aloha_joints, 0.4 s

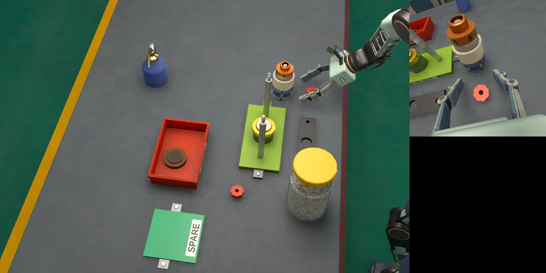R joints 22 46 -27 115 107 52 -141, 533 -279 38, 70 11 -71, 14 -99 -1, 83. Torso joints 438. Camera 444 967 1416, 21 -56 -80, -95 -30 -4
[0.388, 0.810, -0.479, 2.001, 1.864, 0.903, -2.455, 0.60, 0.438]

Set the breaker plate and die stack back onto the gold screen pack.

[0.378, 0.822, -0.472, 1.983, 1.880, 0.887, -2.448, 0.60, 0.438]
